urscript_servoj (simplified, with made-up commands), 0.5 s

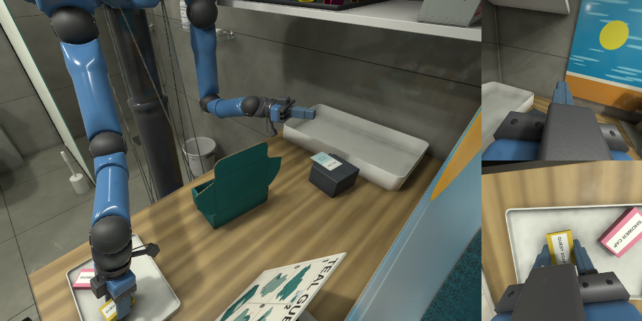R joints 16 33 63 -13 -89 63, 618 -426 23, 5 -26 -97, -98 -19 0, 45. L joints -3 -5 120 -52 -26 46, 597 269 292, 94 30 13, 30 -95 0, 0. Torso joints 770. Base. Camera 1010 -358 668, -61 50 -62, 63 77 0
right: servoj([0.2833, 0.5786, 1.0946, -0.2345, -1.5520, 1.0916])
right: rq_move(134)
left: servoj([-0.0451, -0.0936, 2.0984, -0.9078, -0.4522, 0.8057])
left: rq_move(255)
set_torso([0.770])
set_base([0.000, 0.000, 0.0000])

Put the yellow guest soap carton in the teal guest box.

right: servoj([0.2061, 0.4512, 1.4552, -0.2238, -1.7544, 0.9428])
right: rq_move(140)
left: rq_move(244)
set_base([0.000, 0.000, 0.0005])
